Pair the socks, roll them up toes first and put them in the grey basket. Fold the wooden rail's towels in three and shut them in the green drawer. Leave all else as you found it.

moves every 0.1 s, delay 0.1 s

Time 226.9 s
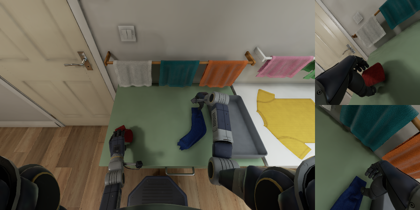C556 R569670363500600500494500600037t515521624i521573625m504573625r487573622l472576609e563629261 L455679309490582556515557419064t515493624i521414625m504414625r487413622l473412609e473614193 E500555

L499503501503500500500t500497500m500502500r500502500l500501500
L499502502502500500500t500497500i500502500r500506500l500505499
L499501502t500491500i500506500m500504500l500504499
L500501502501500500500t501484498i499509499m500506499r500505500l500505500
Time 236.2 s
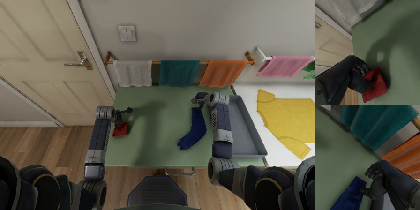C556 R569670363500600500494500600037t515521624i521573625m504573625r487573622l472576609e563629261 L446678333505598481526481405028t515475624i521432625m504432625r487431621l472429609e449632239 E500555

L500500498515499504500t500502500
L500500497515499504500t500502500i500498500m500498500l500498500
L500500497514500504500
L500500497514500504500t500502500i500498500m500498500r501499500l500499500
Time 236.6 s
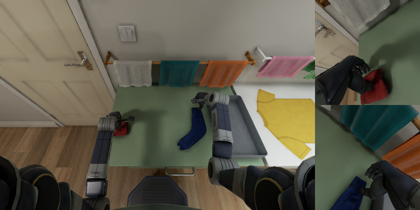C556 R569670363500600500494500600037t515521624i521573625m504573625r487573622l472576609e563629261 L446678333498600504527504404033t515477624i521429625m504429625r487429621l472427609e454632227 E500555

L500501497515500504500l500499500
L500500497514500503500t501503500i500498500m500498500r500498500l500498500
L500499497509500502500t501503500
L500498498504500501500t501505500i500498500m500498500r500498500l500498500
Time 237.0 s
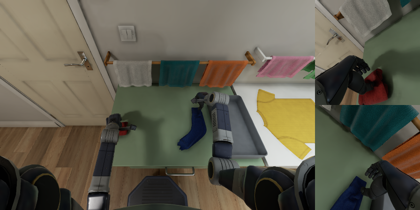C556 R569670363500600500494500600037t515521624i521573625m504573625r487573622l472576609e563629261 L446678333494597522526523406037t515479624i521427625m504427625r487427621l472425609e459630218 E500555

L500493498499500500500l500498500
L501489497496500499500t500505500i500498500m500498500r500498500l500498500
L502485496495500498500t500503501l500498500
L501483496495500498500t500501500i500498500m500498500r500498500l500498500
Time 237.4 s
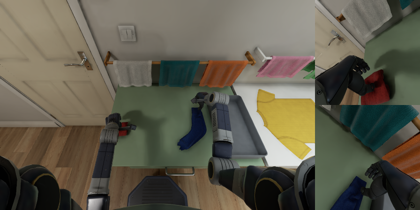C556 R569670363500600500494500600037t515521624i521573625m504573625r487573622l472576609e563629261 L447675332494598519527520406043t515483624i521425625m504425625r488425621l472423609e458630218 E500555

L500485496495500499500t500499500i500499500
L500489497t500498500
L501494498498500499500
hold
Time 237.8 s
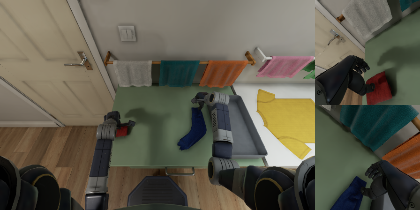C556 R569670363500600500494500600037t515521624i521573625m504573625r487573622l472576609e563629261 L447669330496599513527513405044t515483624i521424625m504424625r488424621l472421609e457630221 E500555

hold
hold
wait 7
L500500494502501501500t500501500i500499500m500499500r500499500l500499500
L500501488504502501500t500503500i500497500m500497500r500497500l500497500
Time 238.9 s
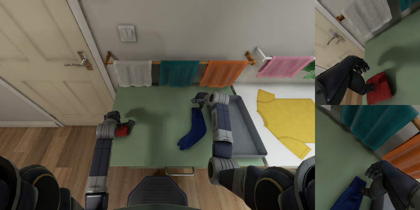C556 R569670363500600500494500600037t515521624i521573625m504573625r487573622l472576609e563629261 L447669330496599513527513405044t515482624i521424625m504424625r488424621l472421609e457630221 E500555

L500502483505503501500
L500502480506504501500t500504500i500496500m500497500r500496500l500496500e515490474
L501504480507504501500t500504500i500497500m500497500r500497500
L500505482508504502500t500504500i500496500m500497500r500496500l500497500
